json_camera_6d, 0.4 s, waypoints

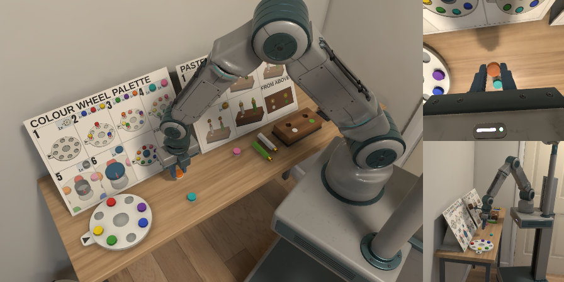R -98 88 1031, -5 61 79, 84 -40 36, 24. Base. Camera 893, 0 -67 -74
{"arm": {"position": [-0.098, 0.088, 1.031], "rotation": [-0.538, -0.684, 0.492, 0.842, -0.400, 0.363], "gripper": 0.024}, "base": [0.000, 0.000, 0.000]}

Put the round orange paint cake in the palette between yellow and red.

{"arm": {"position": [-0.114, 0.082, 1.013], "rotation": [-0.538, -0.684, 0.492, 0.841, -0.400, 0.364], "gripper": 0.000}, "base": [0.000, 0.000, 0.000]}
